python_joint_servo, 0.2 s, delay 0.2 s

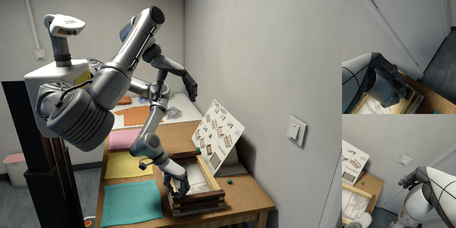R joints 73 78 -28 118 -96 101 -126, 499 -260 515, 0 0 -100, 100 0 0, 104, tips 9 -10 133, 25 112 135, 7 113 135, -11 113 131. L joints 80 0 -99 92 35 -75 107, 499 -264 108, 0 -1 -100, -95 30 -1, 10, tips 17 -39 133, 26 -62 135, 7 -69 136, -11 -61 132. Torso joints 785. Base. Camera 465 -1010 771, 3 92 -39, 100 -4 -2
right.servo_j([1.283, 1.360, -0.486, 2.059, -1.679, 1.761, -2.201])
right.gripper.move(0.104)
right.move_thumb(0.009, -0.010, 0.133)
right.move_index(0.025, 0.112, 0.135)
right.move_middle(0.007, 0.113, 0.135)
right.move_ring(-0.011, 0.113, 0.131)
left.servo_j([1.393, -0.006, -1.721, 1.601, 0.608, -1.315, 1.864])
left.gripper.move(0.010)
left.move_thumb(0.017, -0.039, 0.133)
left.move_index(0.026, -0.062, 0.135)
left.move_middle(0.007, -0.069, 0.136)
left.move_ring(-0.011, -0.061, 0.132)
torso.move(0.785)
base.move(0.000, 0.000, 0.000)

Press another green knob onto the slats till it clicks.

right.servo_j([1.282, 1.360, -0.487, 2.057, -1.680, 1.760, -2.203])
left.servo_j([1.383, -0.013, -1.730, 1.583, 0.599, -1.305, 1.862])
left.gripper.move(0.000)
left.move_thumb(0.021, -0.082, 0.108)
left.move_index(0.020, -0.037, 0.122)
left.move_middle(0.005, -0.050, 0.126)
